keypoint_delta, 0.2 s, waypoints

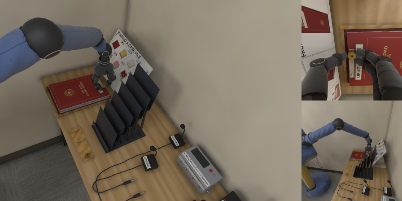R -125 960 955, -1 100 0, -89 -1 -46, 24, tips 0 -25 176, 15 22 177, -15 22 177. Base. Camera 1014, 13 73 67, 98 -18 0

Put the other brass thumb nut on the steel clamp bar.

R500470490504500502496500498t500499501i500501501m500502501 B500500500
